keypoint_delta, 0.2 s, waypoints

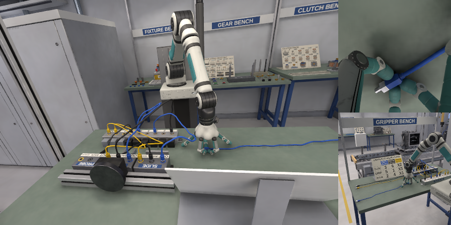R 125 473 581, 0 100 -1, -9 -1 -100, 16, tips 0 -17 133, 112 -37 130, 9 13 133, -9 13 133, -110 -35 132. Base. Camera 473, -4 41 91, 99 11 0

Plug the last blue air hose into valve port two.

R500503501498499485501500515t500503497i499501501m498497497r502497497l499499499 B500500500
